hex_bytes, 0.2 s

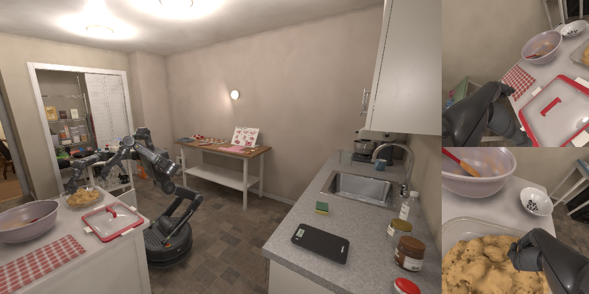R -1125 695 1325, 33 94 -4, -81 26 -53, 0, tips 32 63 103, 20 42 63, 5 40 64, -10 37 58, -22 37 55. L -654 443 1080, 0 100 0, 73 0 68, 96, tips 15 12 123, 21 -106 124, 4 -106 125, -13 -107 122, -28 -104 102. Base. Camera 763, 0 25 97, 100 2 0

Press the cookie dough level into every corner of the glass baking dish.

78B7957D87A28799BCFFF8008008008008008008008008008017FF80F8008008008018067FE800800800000800800800800800800800800800800800800800800800800800800
